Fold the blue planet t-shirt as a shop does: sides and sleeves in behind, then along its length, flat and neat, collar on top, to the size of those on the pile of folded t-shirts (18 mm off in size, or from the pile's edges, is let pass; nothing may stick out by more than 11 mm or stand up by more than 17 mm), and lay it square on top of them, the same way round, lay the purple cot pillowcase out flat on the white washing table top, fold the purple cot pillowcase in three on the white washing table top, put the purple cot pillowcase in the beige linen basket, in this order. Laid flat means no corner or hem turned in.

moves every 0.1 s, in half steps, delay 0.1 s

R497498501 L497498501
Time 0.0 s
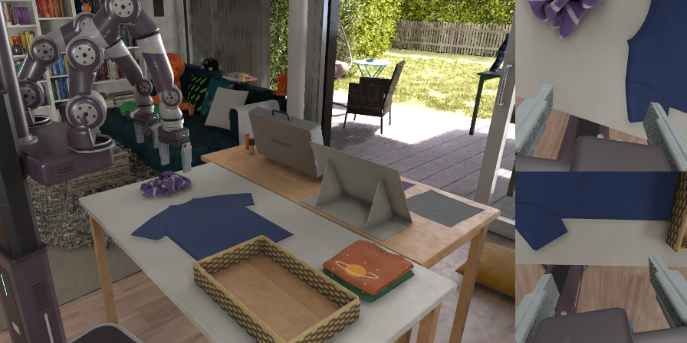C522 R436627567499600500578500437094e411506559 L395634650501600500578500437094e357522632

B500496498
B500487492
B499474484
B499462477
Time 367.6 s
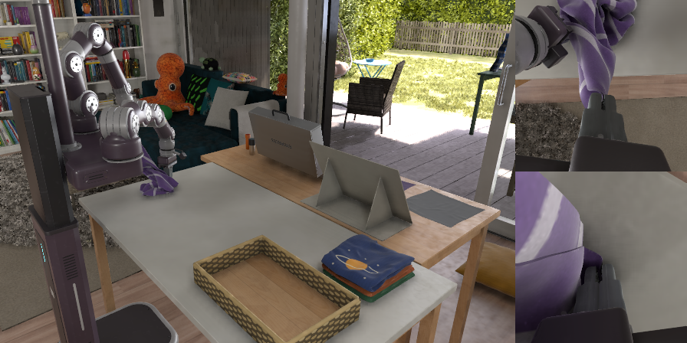C522 R397702707497600491525509596004e396606655 L366647705517599499410515459002e342532672

hold
L499498497
hold
hold
R500494493503500499500
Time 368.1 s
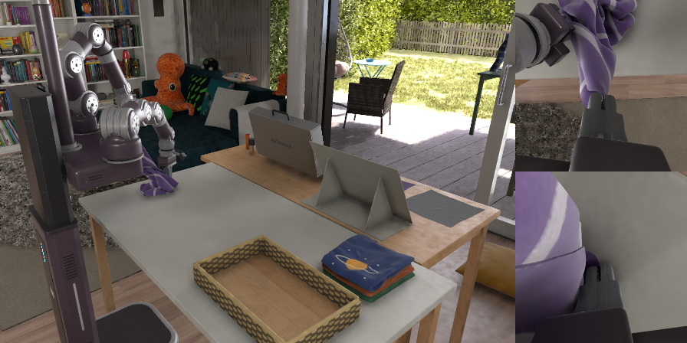C522 R397702706497599490525510596002e396604655 L366647705517599499410515459002e342532671

R500484488
R501472487506500499500
R502464485508500498500
R501458484508500498500e499428502 Le498500499
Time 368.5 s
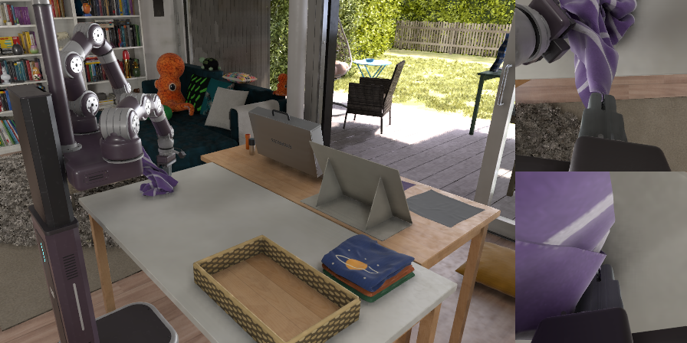C522 R397698704498600494525506597002e396597655 L366647705517599499410515459002e342532671

R501460484507500497500
R500468488507500497500
R501478491
R500488493
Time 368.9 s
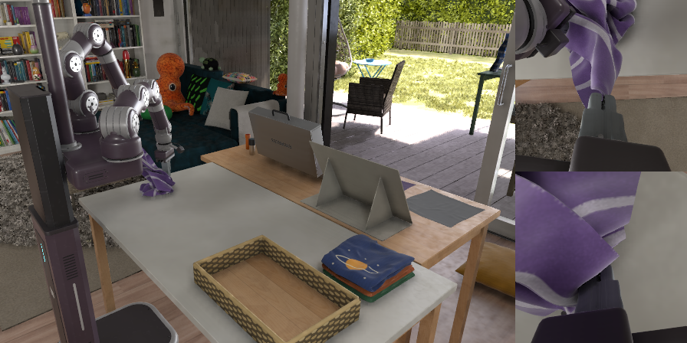C522 R397690701500600500525500597002e396581655 L366647705517599499410515459002e342533671

R500496496500500500500
hold
hold
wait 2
R507488493503502499500e501500498 L501498498e504496509
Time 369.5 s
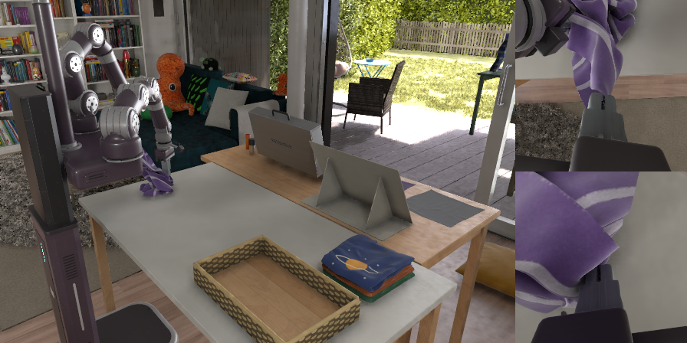C522 R397690701500600499525501597002e396581655 L366647705517599499410515459002e342532671

R516476486503504499500 Le506494513
R524464477504506500500 L503496499501498503500
R530456471504508500500 L506494501501498506500
R536450466503510499500e511472490 L509494501501498506500e513492513
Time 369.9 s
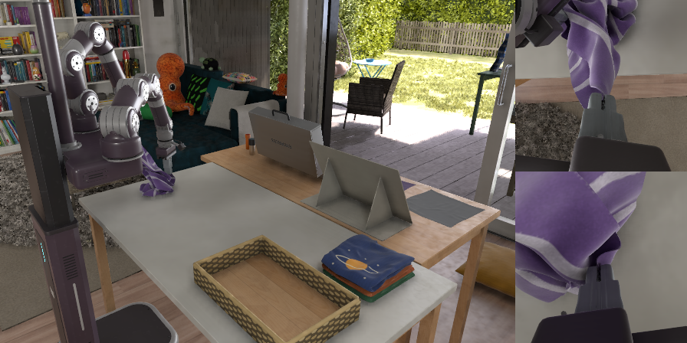C522 R401685699500600502528498596002e398575652 L367647706516599499410514459002e343531673

R540442466504512498500e509480482 L511492502500496504500e515490514
R542440463506512499500e509478475 L512490503500496504500e512492510
R542440460507512500500e510478473 L515488502501498506500e513492506
R542438460508512498500 L521486501504496500500
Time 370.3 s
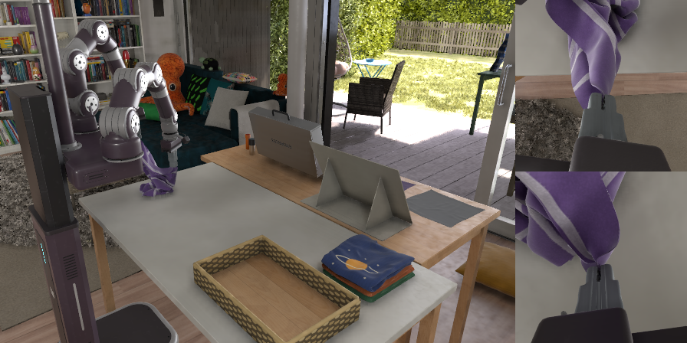C522 R409674692501600505536495593002e402564644 L369646707512599499410511457002e346529675

R542438460511510497500 L525482502508494495500
R542440460510510495500 L531476503510494492500
R541442462511510493500 L537470502511494490500
R541442462513510494500 L542466500513494491500
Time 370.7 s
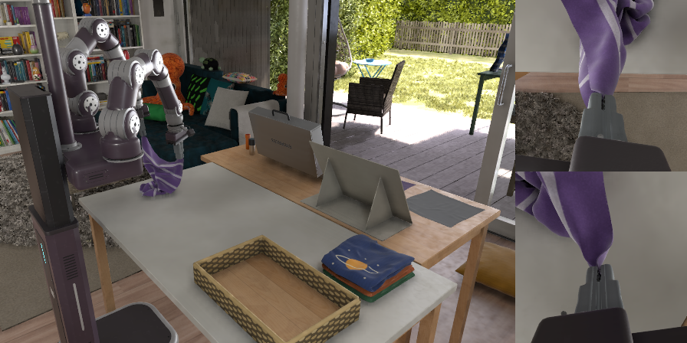C522 R418661684504599513543487589002e406551632 L375642708514599504412514455002e347527673

R540442459512510496500 L548464499513494491500
R541440462510510495500 L552460497510496492500
R541442462510512495500 L553458495510496492500
R542442463511512493500 L554458496511494490500
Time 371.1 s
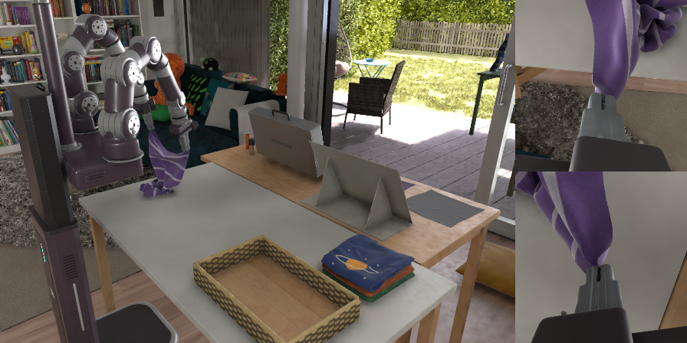C522 R428647675509597523550475583002e408537617 L386633708520597515415524453002e347523666

R541440464511510493500 L553458498511494490500
R543438465511510493500 L550458496509496489500
R546438468513510491500 L549460493507498485500
R548438469511512490500 L552460492506498483500
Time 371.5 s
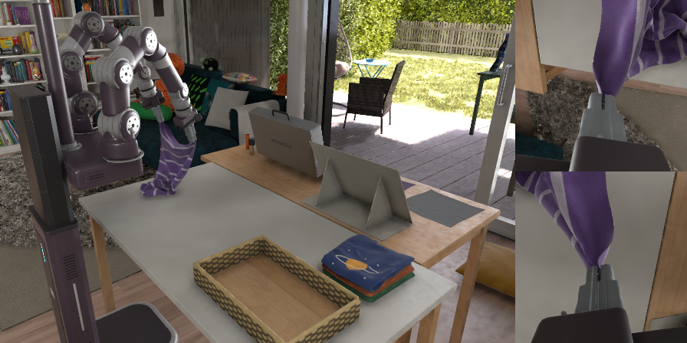C522 R436635668515594531554466577002e407531607 L397625708525594522419533451002e347522662

R549438471512512489500 L553460491506498483500
R552438474512510489500 L554460489504500482500
R554438477512510489500 L556458490504500482500
R554438477510512488500 L556458490503500483500
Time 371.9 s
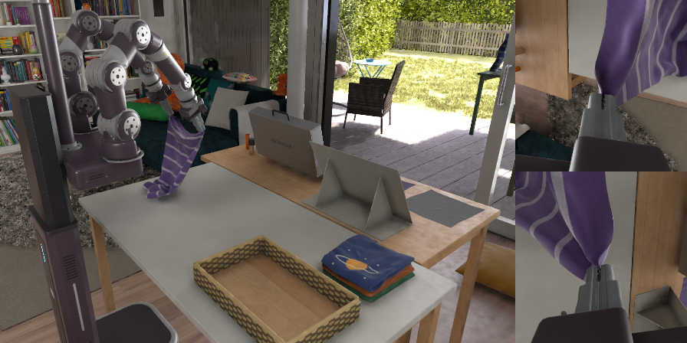C522 R447622662524589538557455569002e405526596 L408617706536589526424545452002e346521659

R554436477510512488500 L554458489503500483500
R554434482513512487500 L552454488504500482500
R551434482513510487500 L551450490504500482500
R549432481511508486500 L549446490504502482500
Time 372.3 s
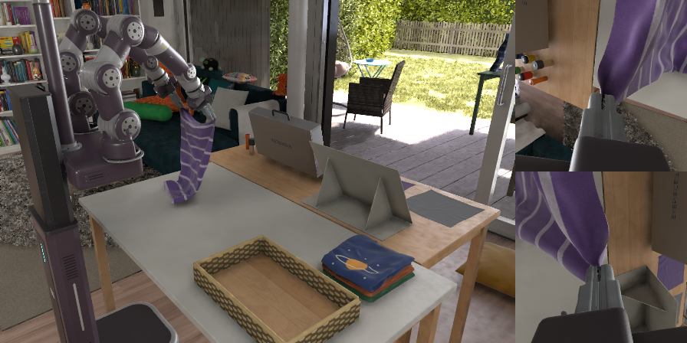C522 R459609658535583543558444559002e402523588 L421607704547583529431555453002e346520658

R548432483510508485500 L546444491504502482500
R546432486508506484500e493498489 L543438492504502482500e499480494
R545430488506504483500 L542434493503502483500
R540434489505504484500 L538436493504502486500
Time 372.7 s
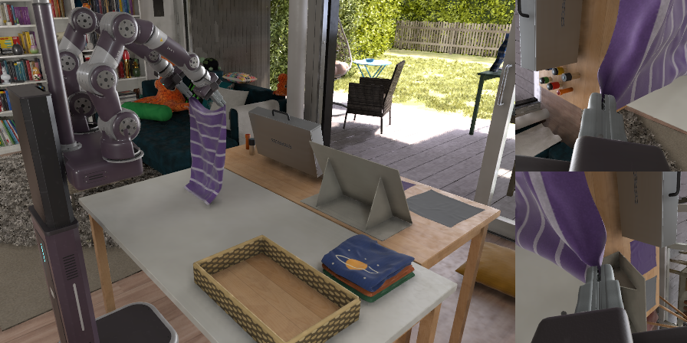C522 R469594654546575547555434552002e399521583 L431594703558575531439566456002e345517656

R534442491506504487500 L532440494504500486500
R528454494505502489500 L524450496503500488500
R519466496504500490500 L514464497501502491500
R508482498 L507480497
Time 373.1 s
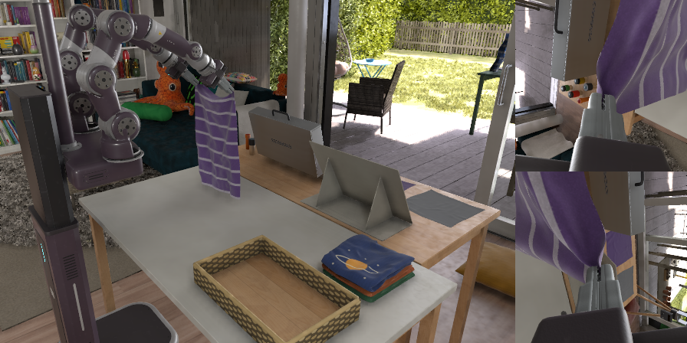C522 R477582653554569549549427548002e398519581 L438582701565568533445572458002e344516655

L501492498501500498500
R498498499
hold
hold
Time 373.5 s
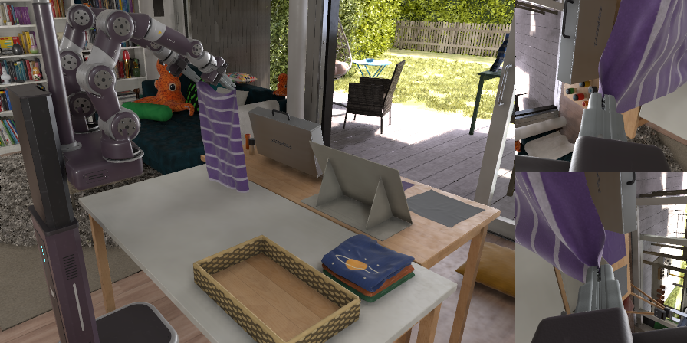C522 R479580653555567549547426548002e397519581 L439580701567567532446573458002e343516655

hold
L497500501
R496500500 L496500502
hold
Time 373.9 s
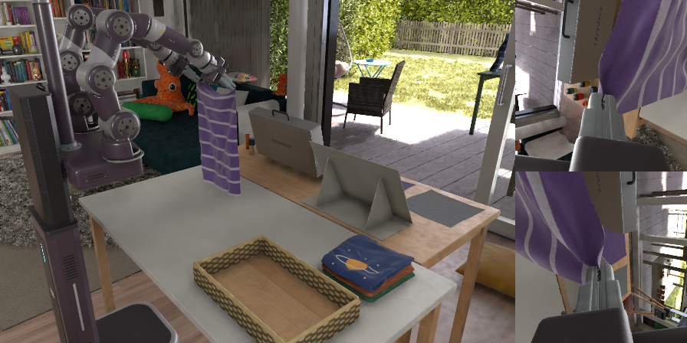C522 R478580653555567549547426548002e397519581 L439580701567567532446573458002e343516655

R497498501
hold
hold
hold
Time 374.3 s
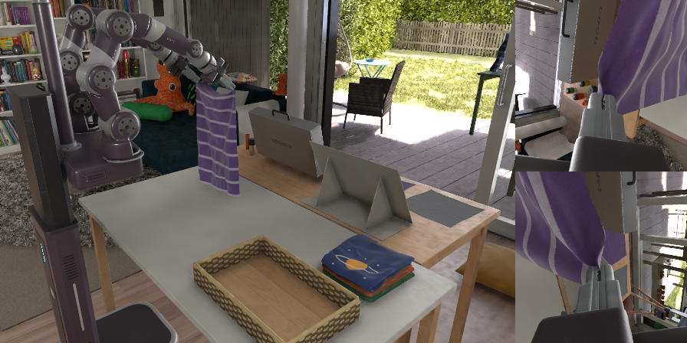C522 R478580653555567549547426548002e397519581 L439580702567567532446573458002e343516655

hold
hold
hold
hold
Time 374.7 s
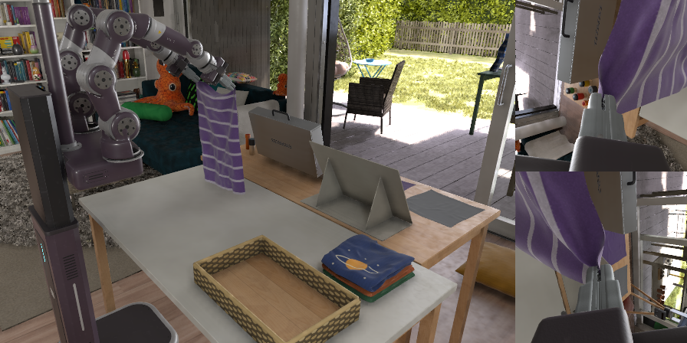C522 R478580653555567549547426548002e397519581 L439580702567567532446573458002e343516655

hold
hold
hold
hold
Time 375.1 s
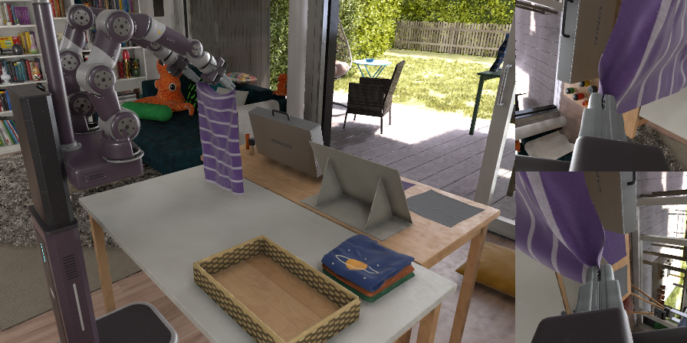C522 R478580653555567549547426548002e397519581 L439580702567567532446573458002e343516655

hold
hold
hold
hold
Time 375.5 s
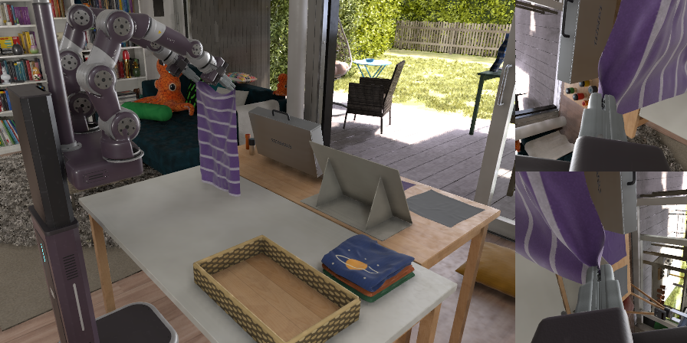C522 R478580653555567549547426548002e397519581 L439580702567567532446573458002e343516655

hold
hold
hold
hold
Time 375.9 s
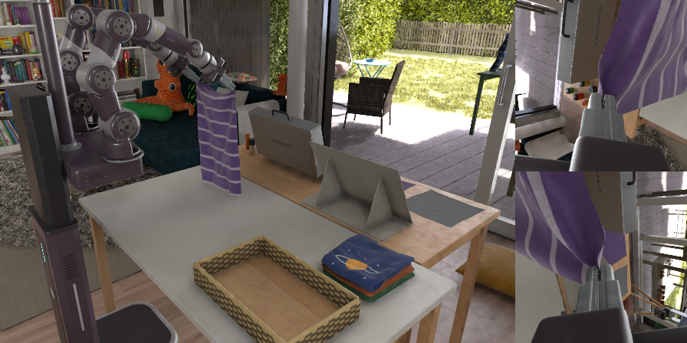C522 R478580653555567549547426548002e397519581 L439580702567567532446573458002e343516655

hold
hold
hold
hold
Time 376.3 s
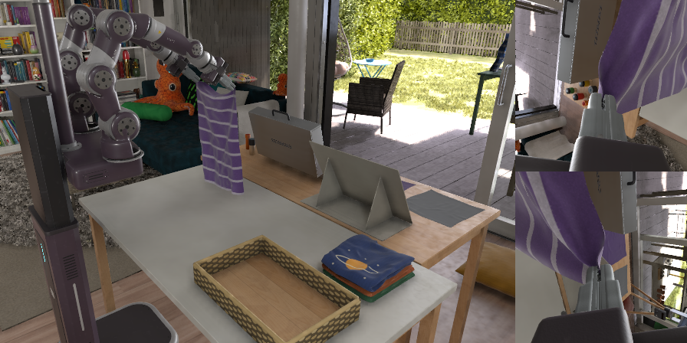C522 R478580653555567549547426548002e397519581 L439580702567567532446573458002e343516655

hold
R503498499502502497500 L499498502502500497500
R507498500503502495500e503492502 L500498507503500495500e498502499
R510496499504500493500e505492503 L503498511506498494500e500504500
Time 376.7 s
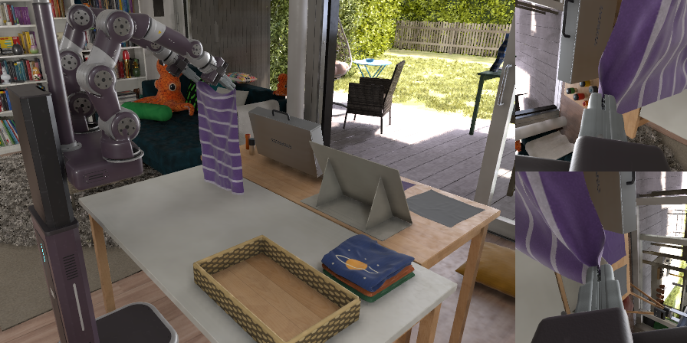C522 R479580653556566550547425547002e398519581 L439580702568566533447574459002e343516655

R514496500505500492500e505498503 L503496514507498493500e502502501
R516496501506502490500e507500504 L504496517508500491500e502502501
R516496501506502490500e507498504 L504496517508500491500e503502502
R513498499505500492500e507498504 L500498514506498494500e503502502
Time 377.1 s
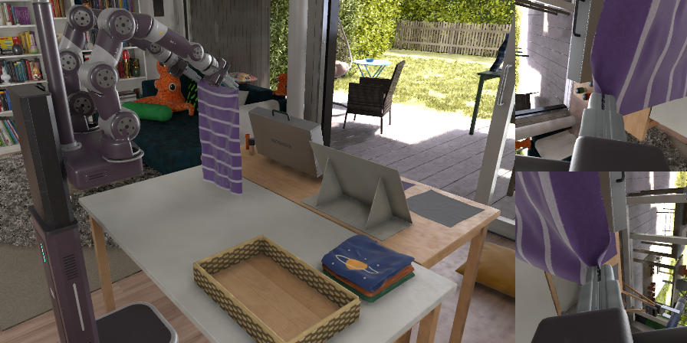C522 R482579653560561551543421544002e399518582 L440579705570561536451579462002e344517655

R508498498503500495500e505498503 L498498511503498495500e502500501
R504496498502500497500e503500502 Le500500500
Re500500500 L497498501
hold
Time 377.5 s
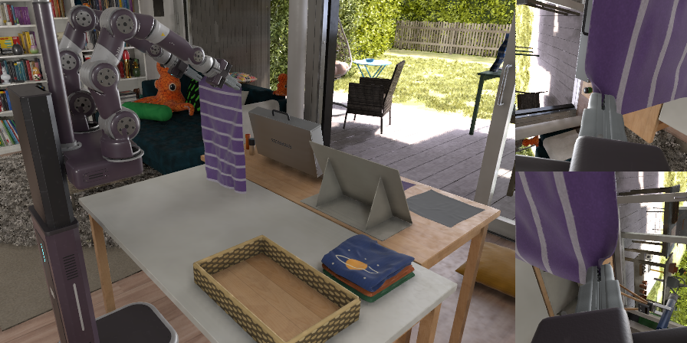C522 R484579653563557553540418542002e400518582 L441579707572558538454581464002e344517656

hold
R498498499
hold
R498486499e502486501 L497486501e500488500
